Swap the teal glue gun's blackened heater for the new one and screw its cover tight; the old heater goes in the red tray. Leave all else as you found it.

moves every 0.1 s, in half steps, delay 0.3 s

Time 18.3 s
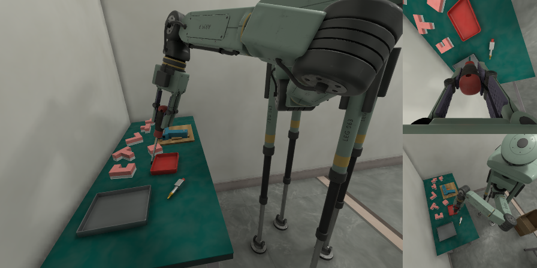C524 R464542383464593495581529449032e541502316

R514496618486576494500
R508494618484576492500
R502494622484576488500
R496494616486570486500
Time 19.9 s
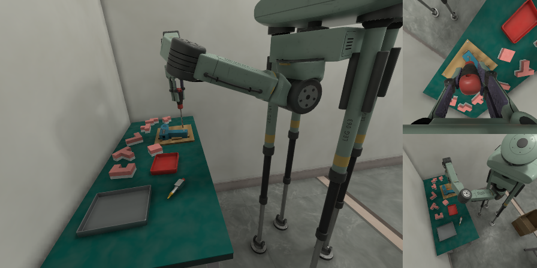C524 R466547471500600499430500429032e485503384

hold
hold
R504498506
R506500510
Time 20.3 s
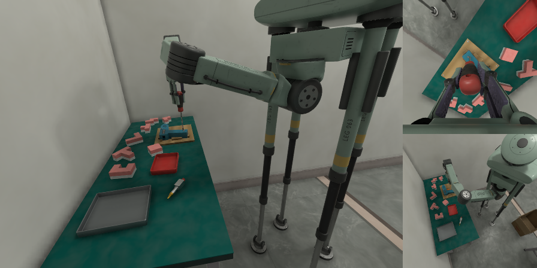C524 R466549470500600500430500429032e484505383

R504506508
R502512502500492500500
R502510500500450500500
R500506500500404500500
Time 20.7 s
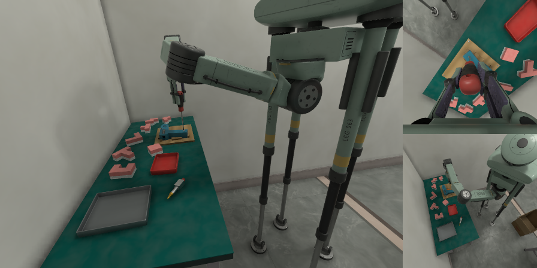C524 R466549472500600500430500429032e484504384

R500506500500380500500
R500506500500376500500e506486500
R500506500498372500500e502496502
R500504500500374500500e502494502
